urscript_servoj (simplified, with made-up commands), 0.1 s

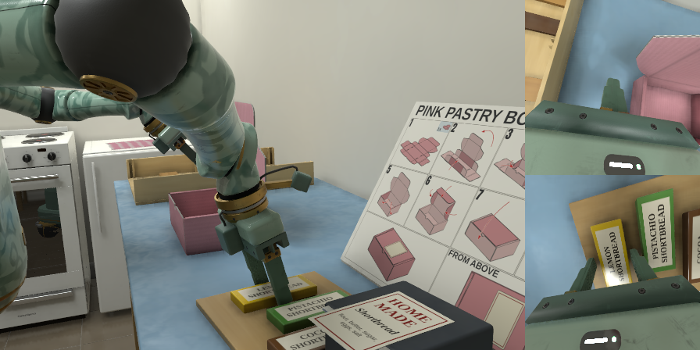R joints 101 66 -121 120 80 -69 87, 441 -320 27, 27 -2 -96, -7 -100 0, 61. L joints 71 52 -73 116 64 -79 77, 559 202 120, 65 -14 -75, -22 -98 0, 0. Torso joints 336. Base. Camera 122 -868 317, 49 85 -20, 86 -50 -4
right: servoj([1.7671, 1.1450, -2.1094, 2.0875, 1.4049, -1.2115, 1.5136])
right: rq_move(114)
left: servoj([1.2333, 0.9069, -1.2706, 2.0207, 1.1098, -1.3728, 1.3379])
left: rq_move(255)
set_torso([0.336])
set_base([0.000, 0.000, 0.0000])

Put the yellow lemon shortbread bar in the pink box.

right: servoj([1.7657, 1.1503, -2.1095, 2.0872, 1.4040, -1.2068, 1.4980])
right: rq_move(151)
set_base([0.000, 0.000, 0.0001])
